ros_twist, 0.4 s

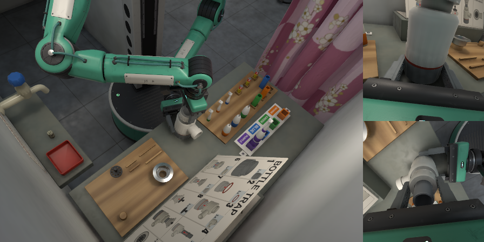R 542 -174 940, 0 -1 -100, -98 20 0, 53. L 538 -175 820, 97 -23 -9, -23 -97 1, 71. Base. Camera 887 -514 1696, -37 34 -86, 52 85 11

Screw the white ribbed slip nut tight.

right_twist: {linear: {x: 0.000, y: -0.002, z: 0.000}, angular: {x: 0.00, y: 0.00, z: 0.78}}
right_gripper: {position: 0.068}
left_twist: {linear: {x: 0.000, y: 0.000, z: 0.000}, angular: {x: 0.00, y: 0.00, z: 0.00}}
left_gripper: {position: 0.065}
cmd_vel: {linear: {x: 0.000, y: 0.000}, angular: {z: 0.000}}
